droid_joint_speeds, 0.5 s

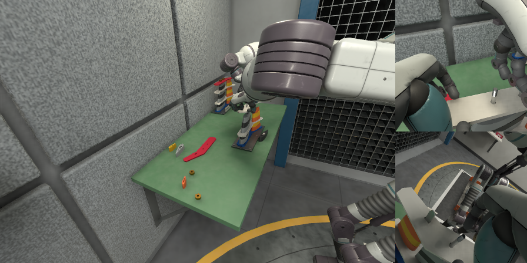R joints 125 57 -104 95 124 -109 -128, 603 -357 1044, -2 2 -100, -98 20 2, 36, tips 21 19 141, 23 97 142, 9 54 92. L joints 129 16 -110 111 51 -46 113, 631 -252 1025, -11 -44 -89, -97 24 0, 27, tips 25 -26 134, 25 -90 135, 9 -56 79. Torso joints 459. Base. Camera 581 672 1422, 29 -82 -49, -95 -29 -8

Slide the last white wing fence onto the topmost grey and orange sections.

[0.07, 0.01, 0.09, -0.01, 0.07, -0.12, 0.07, 0.70, 0.002, 0.000, 0.000, 0.000, 0.000, 0.000, 0.000, 0.000, 0.000, -0.15, -0.01, -0.02, -0.03, -0.15, -0.01, 0.03, 0.90, 0.000, 0.000, 0.000, 0.000, 0.000, 0.000, 0.000, 0.000, 0.000, 0.000, 0.000, 0.000, 0.000]
